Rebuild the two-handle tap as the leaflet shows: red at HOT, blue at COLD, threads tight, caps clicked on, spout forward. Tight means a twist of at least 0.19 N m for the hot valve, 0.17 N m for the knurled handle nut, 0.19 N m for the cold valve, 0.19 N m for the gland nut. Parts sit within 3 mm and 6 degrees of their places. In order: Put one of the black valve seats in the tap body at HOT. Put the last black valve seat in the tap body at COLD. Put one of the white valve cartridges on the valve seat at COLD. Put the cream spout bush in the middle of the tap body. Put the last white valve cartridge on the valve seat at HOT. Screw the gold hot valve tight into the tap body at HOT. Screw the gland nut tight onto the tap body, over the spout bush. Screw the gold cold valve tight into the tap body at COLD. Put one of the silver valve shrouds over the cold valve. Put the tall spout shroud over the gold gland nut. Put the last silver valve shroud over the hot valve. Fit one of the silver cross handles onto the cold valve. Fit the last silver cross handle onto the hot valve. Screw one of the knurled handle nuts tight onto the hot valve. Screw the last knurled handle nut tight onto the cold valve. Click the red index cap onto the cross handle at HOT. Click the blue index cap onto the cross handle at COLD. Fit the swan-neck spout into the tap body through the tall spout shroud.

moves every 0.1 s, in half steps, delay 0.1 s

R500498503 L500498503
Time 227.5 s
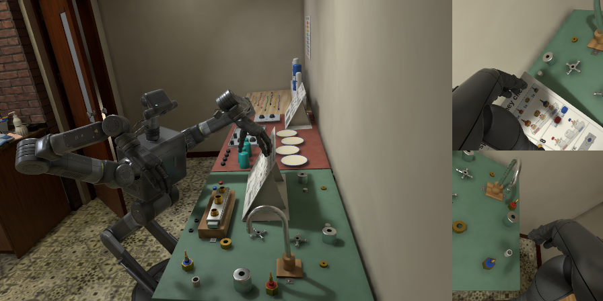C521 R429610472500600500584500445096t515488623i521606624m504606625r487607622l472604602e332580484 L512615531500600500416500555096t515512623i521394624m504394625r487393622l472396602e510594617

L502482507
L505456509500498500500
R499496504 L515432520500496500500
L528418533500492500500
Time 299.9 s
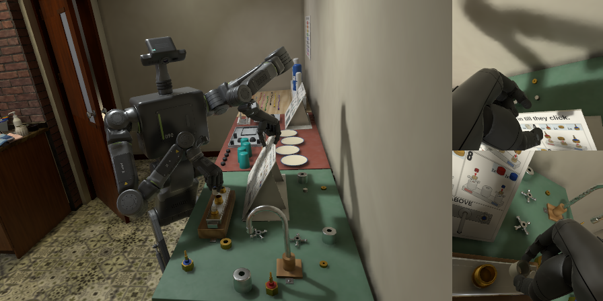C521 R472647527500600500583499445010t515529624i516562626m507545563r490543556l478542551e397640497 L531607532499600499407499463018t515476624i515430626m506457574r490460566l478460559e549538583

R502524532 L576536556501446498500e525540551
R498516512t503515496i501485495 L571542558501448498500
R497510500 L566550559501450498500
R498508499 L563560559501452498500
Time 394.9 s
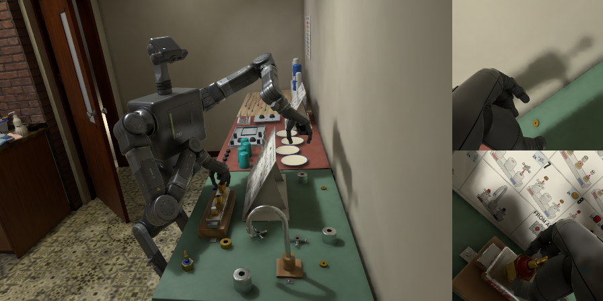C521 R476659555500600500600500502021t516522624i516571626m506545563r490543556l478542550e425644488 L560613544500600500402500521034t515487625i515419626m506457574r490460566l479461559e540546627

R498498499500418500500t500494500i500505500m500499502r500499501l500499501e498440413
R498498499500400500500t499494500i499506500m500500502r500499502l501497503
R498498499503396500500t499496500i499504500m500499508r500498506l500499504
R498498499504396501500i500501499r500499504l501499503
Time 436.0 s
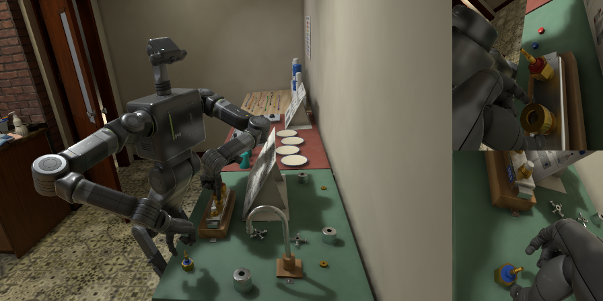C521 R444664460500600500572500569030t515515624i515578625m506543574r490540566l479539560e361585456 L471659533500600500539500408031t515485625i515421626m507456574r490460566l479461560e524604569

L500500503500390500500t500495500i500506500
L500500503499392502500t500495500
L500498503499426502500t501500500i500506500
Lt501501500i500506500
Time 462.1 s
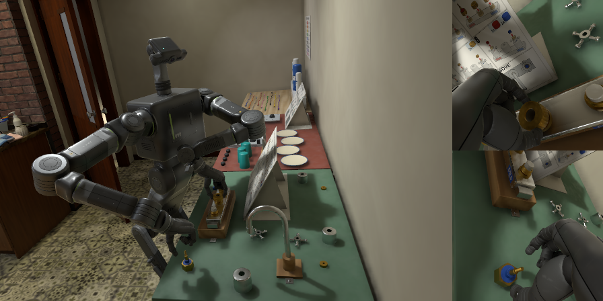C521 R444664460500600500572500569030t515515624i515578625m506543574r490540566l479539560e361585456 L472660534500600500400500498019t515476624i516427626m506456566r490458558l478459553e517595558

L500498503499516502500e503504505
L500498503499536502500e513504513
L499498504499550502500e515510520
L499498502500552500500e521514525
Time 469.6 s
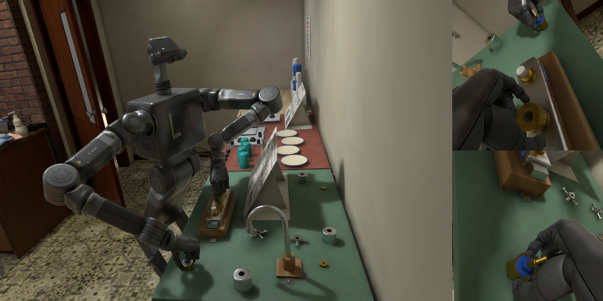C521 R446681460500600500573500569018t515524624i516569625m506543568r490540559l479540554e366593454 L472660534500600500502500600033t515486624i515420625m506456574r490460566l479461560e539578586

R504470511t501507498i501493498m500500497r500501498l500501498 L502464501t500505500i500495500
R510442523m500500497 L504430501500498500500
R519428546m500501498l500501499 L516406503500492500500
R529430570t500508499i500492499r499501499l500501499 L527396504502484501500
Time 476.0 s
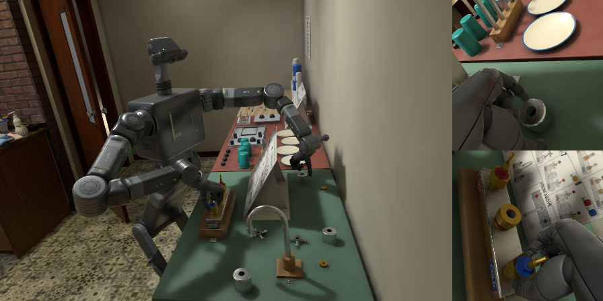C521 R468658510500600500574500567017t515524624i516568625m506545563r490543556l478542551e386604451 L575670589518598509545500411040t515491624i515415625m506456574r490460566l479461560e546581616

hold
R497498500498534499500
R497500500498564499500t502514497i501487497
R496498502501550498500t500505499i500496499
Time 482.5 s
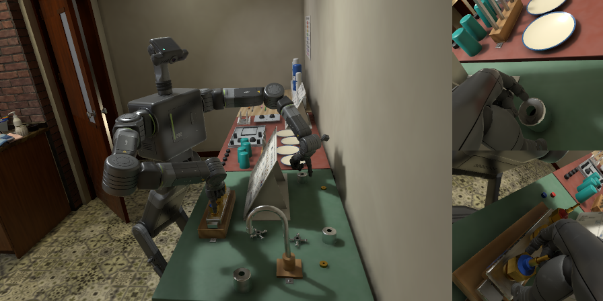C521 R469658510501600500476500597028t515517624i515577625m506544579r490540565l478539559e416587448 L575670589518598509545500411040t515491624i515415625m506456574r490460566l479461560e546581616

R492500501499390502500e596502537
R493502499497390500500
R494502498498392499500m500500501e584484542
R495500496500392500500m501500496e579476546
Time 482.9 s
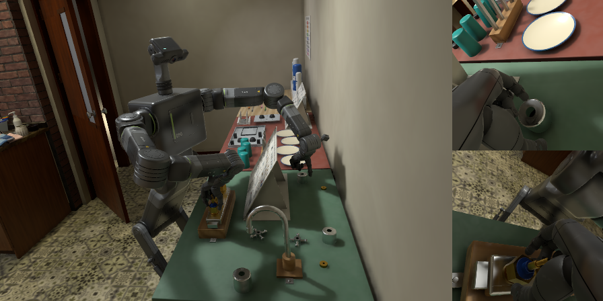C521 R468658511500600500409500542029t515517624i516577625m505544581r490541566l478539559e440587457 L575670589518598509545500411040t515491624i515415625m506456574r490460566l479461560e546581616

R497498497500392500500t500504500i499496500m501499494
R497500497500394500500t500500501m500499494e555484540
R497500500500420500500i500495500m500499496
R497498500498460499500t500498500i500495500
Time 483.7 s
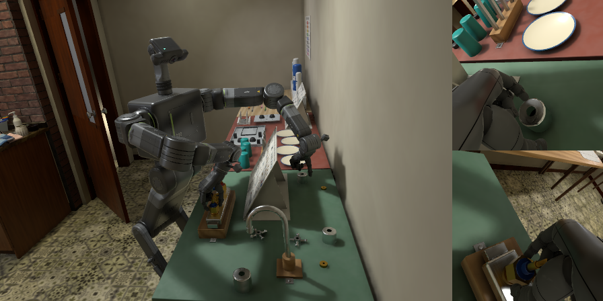C521 R468658511500600500409500459024t515516624i515568625m506543574r490541566l478539559e452583465 L575670589518598509545500411040t515491624i515415625m506456574r490460566l479461560e546581616

Rt500502500i500499500
Rt501507499i501494498m500500499r500500499
R497498500500504500500t501514498i502487496m500500497r500500497l501500498
R497498500500536500500t502520496i503481494
R499498502501576498500m500500497r500500497l501501497
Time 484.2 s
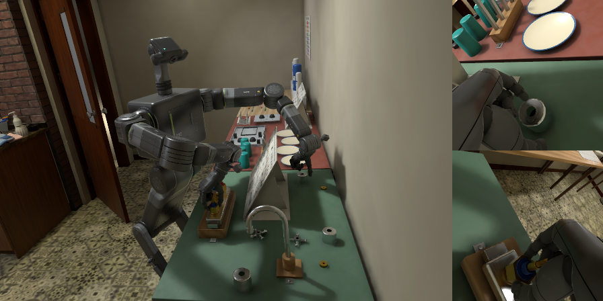C521 R468658511500600499407500462019t515520624i516566625m506544573r490541564l479539558e451583464 L575670589518598509545500411040t515491624i515415625m506456574r490460566l479461560e546581616

R500500500501602498500t502519496i502481494m500500497r500500497e449510461
R498500499500608500500i502480494m500500497l500500498
R500498497500610500500m500500497r500500497l500500498
R498498496501610498500m500500497l500500498e416506455
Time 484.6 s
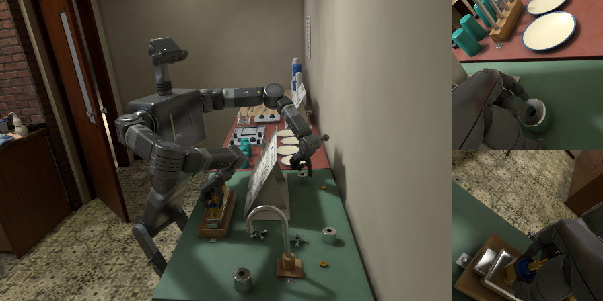C521 R468658511500600499405500532019t515521624i516565625m506544570r490541561l479540555e439586456 L575670589518598509545500411040t515491624i515415625m506456574r490460566l479461560e546581616

R498500496501608498500
R497500495501608498500m500500497r500501497l500501498
R498500493501610498500e397500465
R496500492501608498500
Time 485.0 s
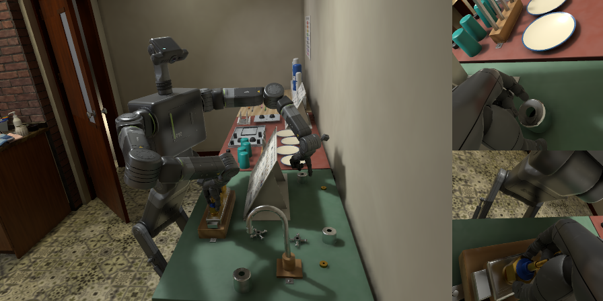C521 R469658512500600499448501585019t514521624i516566625m506545568r490541559l479541553e425587450 L575670589518598509545500411040t515491624i515415625m506456574r490460566l479461560e546581616

R493500492501610498500t503518496m500500497r499501499l500501498
R493500492501610498500e403486486
R492500494500600500500
R491500495500586500500t504515496m500500498r500501499
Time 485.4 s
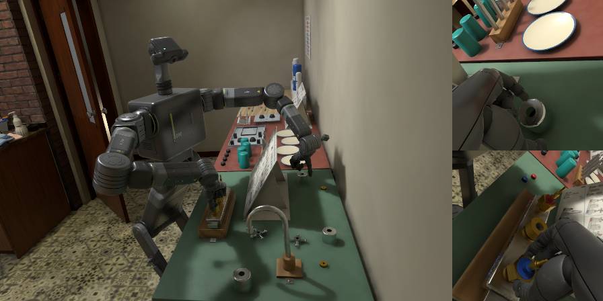C521 R469659511500600499532501595018t514524624i515568626m506545565r490542556l478542551e403584446 L575670589518598509545500411040t515491624i515415625m506456574r490460566l479461560e546581616

R491500498501580498500e439520502
R491500498501578498500e434552508
R490500500500580500500e442570515
R491500498498570499500t502509498i502486496e458564517
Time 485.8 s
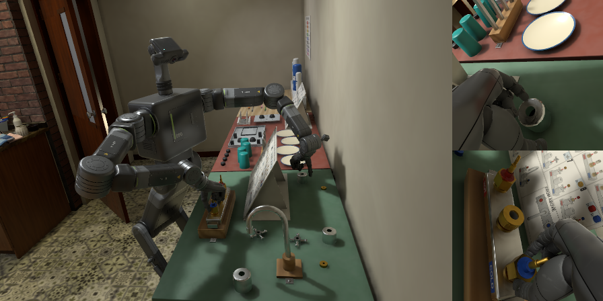C521 R469659511500600501574500567018t515524624i515568626m506546563r490543556l478542551e393589447 L575670589518598509545500411040t515491624i515415625m506456574r490460566l479461560e546581616

R491498498498540499500t500501500i500497500e476538511
Rt500499500i500501500
Rt500498500
R494500501499486502500t500497500i500500499
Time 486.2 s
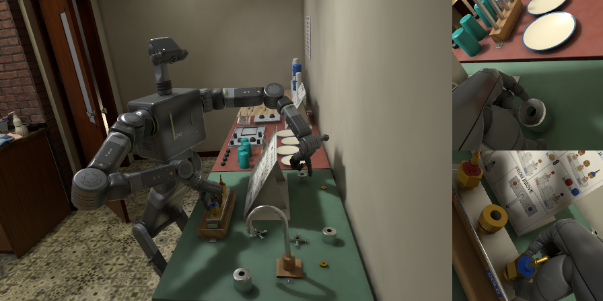C521 R469658511501600501591499541020t515524624i515571626m506546563r490543556l478542551e388597449 L575670589518598509545500411040t515491624i515415625m506456574r490460566l479461560e546581616

R496502502499456502500t500496500i500500499e519466489
R496500502499430502500t500493500i501506499m500500502r500498502l500499502e541438484
R496498502500424500500t500495500m500498508r500499503l500499503e550436486
R497500503500424500500t500498501m500499507r500500505l501498506
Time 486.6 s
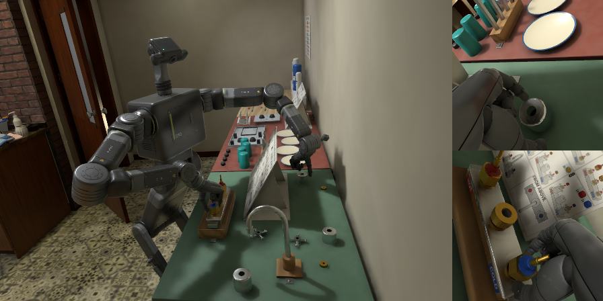C521 R468659510500600500572501569028t515518624i515576625m506545563r490542557l478541552e395587446 L575670589518598509545500411040t515491624i515415625m506456574r490460566l479461560e546581616

R497500503500426500500i499500500m500499511r500499506l501499503
R496502505500414500500m500501510r500499503
R493502505500402500500i499498500m500501510r500500502l500500502
R492504507500392500500i500499500m500501509r500500502e592512513
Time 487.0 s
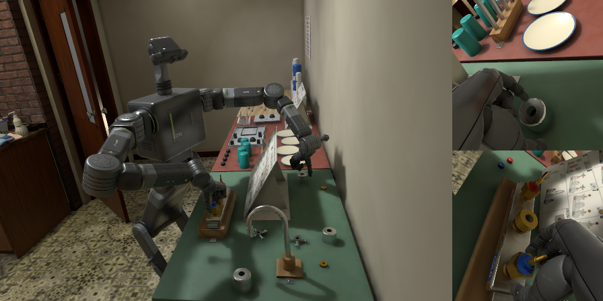C521 R469658510501600499531500595028t515517625i515578625m506543571r490541562l479540556e403586446 L575670589518598509545500411040t515491624i515415625m506456574r490460566l479461560e546581616

R491504508499390502500m500502509r500499503e600510519
R491504508499390502500r500500502l500500502e602508526
R489502507499392502500m500502505r500500502e600504532
R490500502497390500500m500501504e596498537
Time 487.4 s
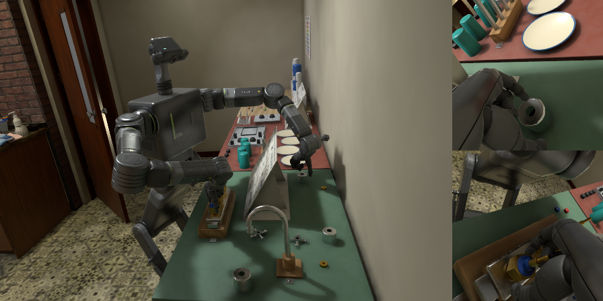C521 R469658511501600500455500590028t515517625i515577625m506544579r490540565l478540558e422587449 L575670589518598509545500411040t515491624i515415625m506456574r490460566l479461560e546580616

R491500498497390500500m500501503l501499501e588498541
R494500495498390499500m500500501e583486544
R495502496500392500500t500502500i500499500m500500495e576482546
R497502497500392500500t500505500i500495500m500500493
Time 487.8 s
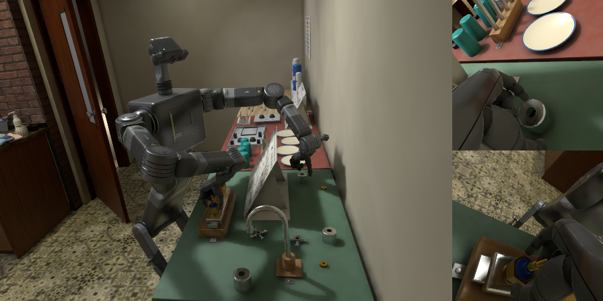C521 R468658511501600500405500531029t515517625i515577625m506544582r490540566l479539560e441586457 L575670589518598509545500411040t515491624i515415625m506456574r490460566l479461560e546581616

R497500497500394500500t500501500m500499494e554484538
R496498499500424500500i500495500
R497496500498464499500i500495500
Ri500495500
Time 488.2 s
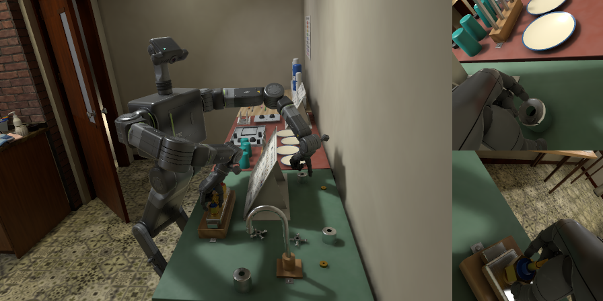C521 R468659511500600500407500462025t515518625i515572625m506544575r490540566l479539560e452583465 L575670589518598509545500411040t515491624i515415625m506456574r490460566l479461560e546581616

Ri500495500
Ri500495500
Ri500495500
R499500502500502500500t500505499i500496499m500500499
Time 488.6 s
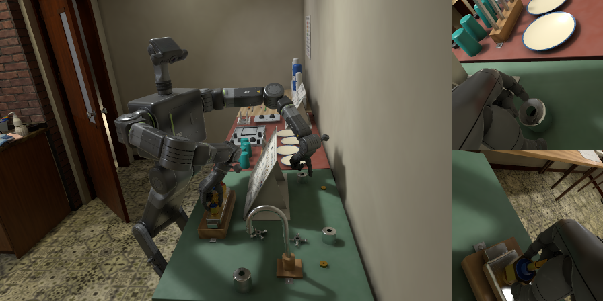C521 R468659511500600500409500459022t515518625i515567626m506543575r490540566l479539560e452582465 L575670589518598509545500411040t515491624i515415625m506456574r490460566l479461560e546581616

R499500502500532500500t501510499i501492498m500500497r500500497l500500498
R499500502500574500500t501514497i502488496
R498500499501600498500t501514497i502485495m500500497r500500497l501500497e449510461
R498500499501608498500t501514497m500500497r500500497
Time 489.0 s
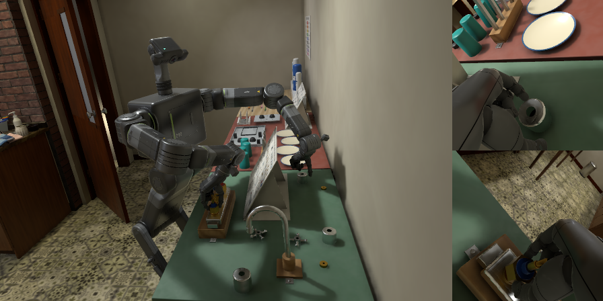C521 R468659511500600499400500492019t515521624i515566625m506543572r490540564l479539558e449584463 L575670589518598509545500411040t515491624i515415625m506456574r490460566l479461560e546581616

R500498497500610500500t502516497i502483495m500500497r500500497l501501497
R498498496500608500500t503519496i503482494m500500497r500500497e422506457
R498498496501608498500i503481494m500500497r500500497l500500498
R497498495501608498500m500500497l500500498
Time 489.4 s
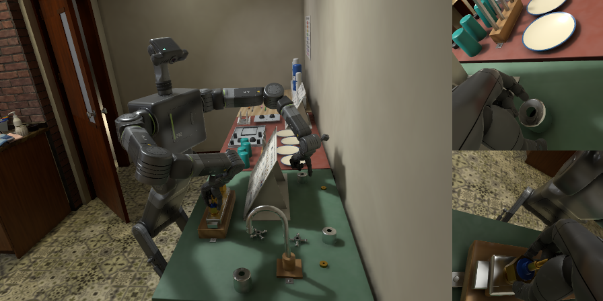C521 R468659511500600499424501565019t514521624i515566625m506544570r490540560l479540555e436586454 L575670589518598509545500411040t515491624i515415625m506456574r490460566l479461560e546581616

R497498495501608498500m500500497r500501497l500500498e395502464
R495498493501608498500e399492472
R493500492501610498500e395488477
R493500492501610498500m500500497r499501499l500501499e400486483
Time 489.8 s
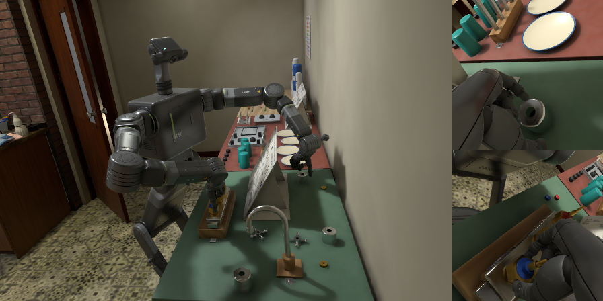C521 R469659511500600499502501600019t514522624i515567625m506545567r490541557l479540552e411585447 L575670589518598509545500411040t515491624i515415625m506456574r490460566l479461560e546581616

R491500492501600498500e417488492
R489500494501586498500
R491500498501578498500t503515496m500500498r500501499l500501499e440516501
R490500500500578500500e437550508
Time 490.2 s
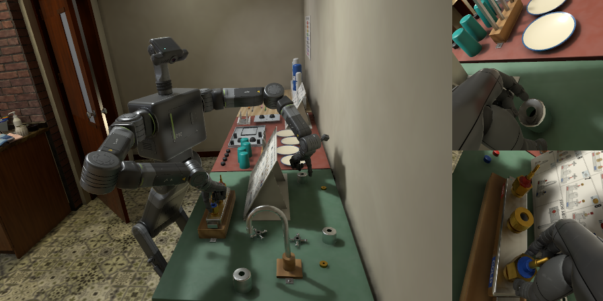C521 R469659511500600500557500582018t514524624i515569626m506545565r490542557l478541552e400584446 L575670589518598509545500411040t515491624i515415625m506456574r490460566l479461560e546581616

R490500500500580500500e439570515
R491498498498572499500t502510498i502486497e453566516
R491498498498542499500t501502500i501496500e476538511
R493498499t500499500i500500499m500500501e491516505
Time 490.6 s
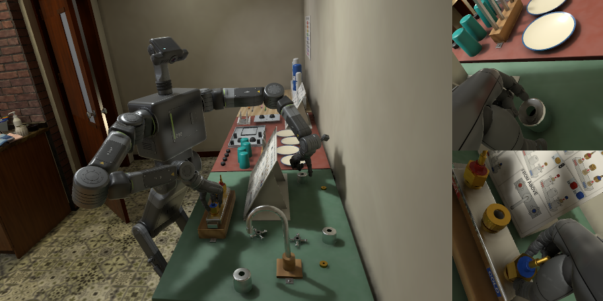C521 R469659511500600501590500543018t514524624i515570626m506546563r490542556l478542551e389595448 L575670589518598509545500411040t515491624i515415625m506456574r490460566l479461560e546581616

Rt500498500i500500499e497502500
R494500501497488500500t500497500i500500499
R496500502497458500500t500496500i501500500e515474491
R495500503500430500500t500493500i500505500m500500502r500499502l500499502e537444486
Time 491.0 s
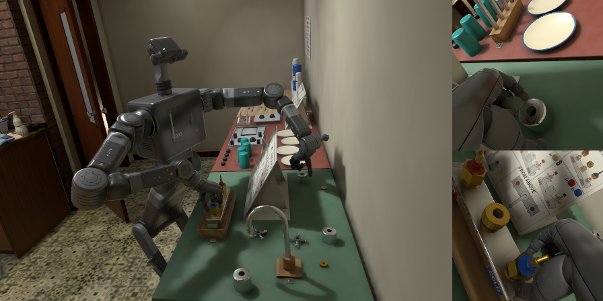C521 R468659510500600499586500552023t514522624i515574626m506546564r490542556l478542551e389595448 L575670589518598509545500411040t515491624i515415625m506456574r490460566l479461560e546581616

R496500502500420500500t500495500m500497505r500497503l501497503
R497500503500422500500i500504500m500498506r500498506l501498505e552466493
R496500505500420500500i501500500m500497509l500499503
R495502506500410500500t501500501i500499500m500499509r500500503l500500502
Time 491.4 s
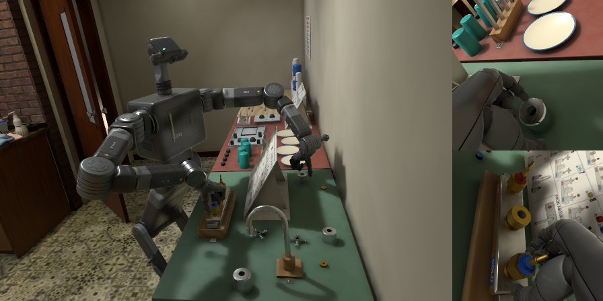C521 R469659510500600500551500586028t514517624i515578626m506543567r490540561l479539555e396587446 L575670589518598509545500411040t515491624i515415625m506456574r490460566l479461560e546581616

R495502506499398502500m500503510r500500502l500500502
R492504507499392502500t501500500m500504511r500500502e595510513
R491504508499390502500r500500502l501500502e599508518
R491504505500390500500m499502506r500500502e601502525
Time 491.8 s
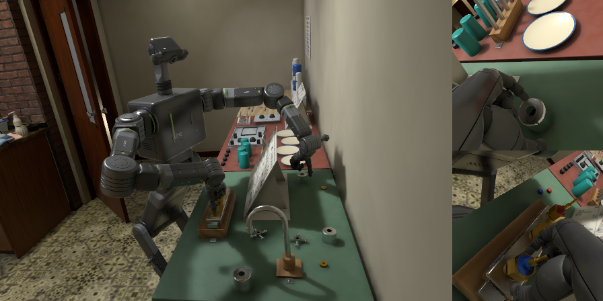C521 R469659510500600500473500596028t515517624i515577626m506544578r490540564l478539558e417588448 L575670589518598509545500411040t515491624i515415625m506456574r490460566l479461560e546581616

R490500502500388500500m499502503r500500502l500500502
R492500501497390500500
R493500499497392500500m500501500l500500501e588496541
R494500498498390499500m500500499
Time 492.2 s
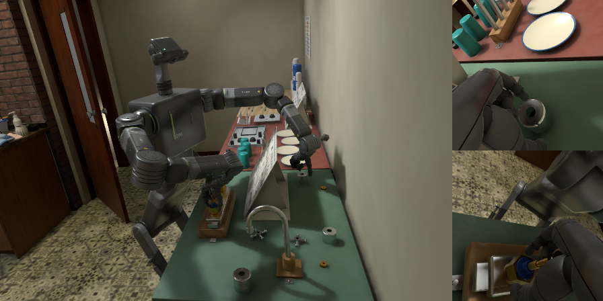C521 R468659511500600500417500556029t515517624i515577626m506545580r490540566l478539559e432589453 L575670589518598509545500411040t515491624i515415625m506456574r490460566l479461560e546581617

R497500497500392500500t500501500i500498500m500499497e571488542
R497500497500392500500t500505500i500494500m500499496
R498498499498396499500m500499496
R497498500498428499500t500499500i500494500
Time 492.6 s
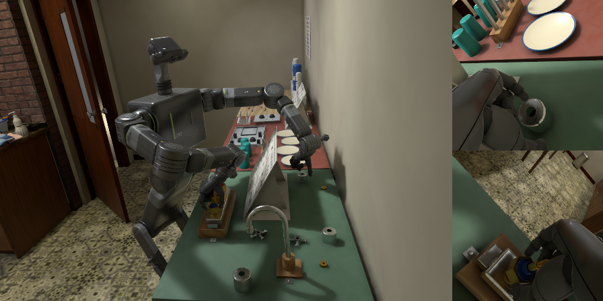C521 R468659511500600500402501481026t515518624i515574626m506544577r490540566l479539559e447587461 L575670589518598509545500411040t515491624i515415625m506456574r490460566l479461560e546581616

R497498500499468502500t500498500i500494500
Ri500494500
Ri500494500
Rt500501500i500498499
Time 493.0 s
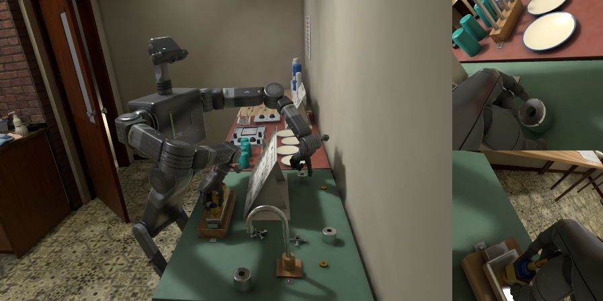C521 R468659511500600500409500459024t515517624i515568626m506544575r490540566l479539559e451586465 L575670589518598509545500411040t515491624i515415625m506456574r490460566l479461560e546581616

Rt500506499i500494498m500500499
Rt501513498i502488496m501500497r500501498l500500498
Rt501519496i502481494r500500497l501500497
R497498500501506498500t501519496i503480494m500500497r500500497
R497498500501540498500i503480494m500500497r500500497l501501497e484500487
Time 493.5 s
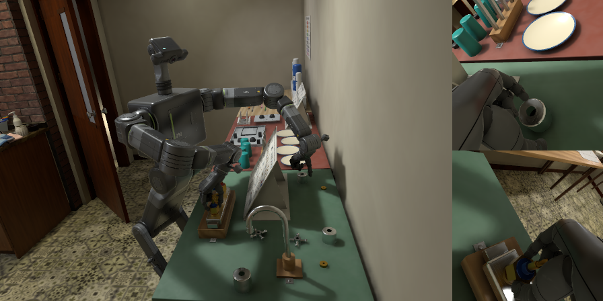C521 R468659511500600500409500459019t515521624i515566625m507544572r490540564l479539558e451586465 L575670589518598509545500411040t515491624i515415625m506456574r490460566l479461560e546581616

R499498502500580500500m500500497r500500497
R500498500500604500500m500500497r500500497l500500498
R500498497500608500500t502519496m500500497r500500497l500500498e436512458
R500498497501610498500
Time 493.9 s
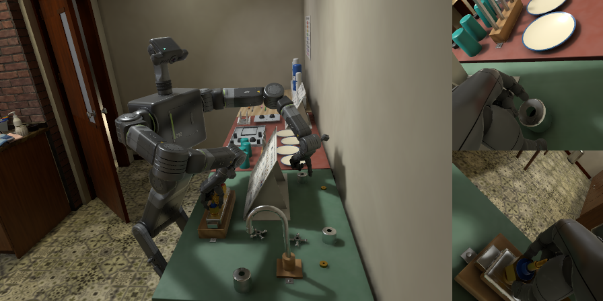C521 R468659511500600500400500505019t515521624i516565625m506544570r490540561l479540555e445588460 L575670589518598509545500411040t515491624i515415625m506456574r490460566l479461560e546581616

R500498497501610498500m500500497r500501497l500501498e420504459
R499498494501608498500
R498498493500608500500
R498500493500610500500t503519496m500500497r500501499l500501499e396500467
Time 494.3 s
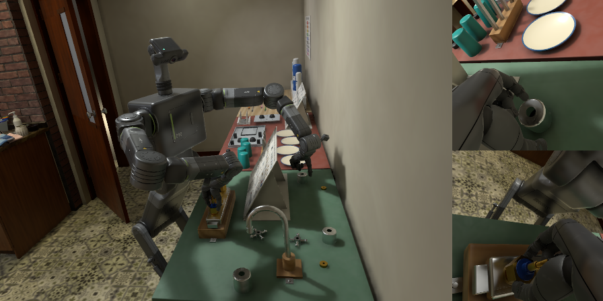C521 R468659512500600499433501574019t515521624i516565625m506545567r490541557l479541552e429589452 L575670589518598509545500411040t515491624i515415625m506456574r490460566l479461560e546581616

R496500492501610498500
R493500492501610498500e395488480
R492500494501608498500t504517496m500500498r499501499e403484486
R494500495501598498500e418490493
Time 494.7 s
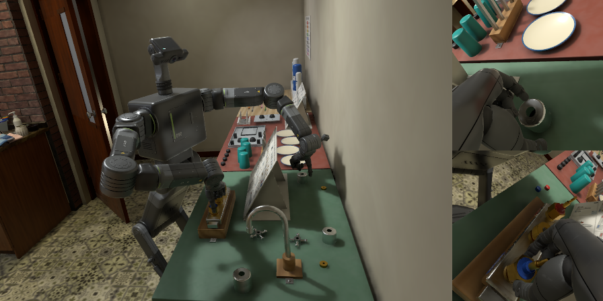C521 R469659511500600499506501600019t514523624i515567626m506546565r490542557l478541551e409588447 L575670589518598509545500411040t515491624i515415625m506456574r490460566l479461560e546581616

R493498497501588498500e423514500
R490500497500582500500e431540509
R491500498500582500500e435558514
R490500500498582499500t503514497i503479494r500501500e444570522
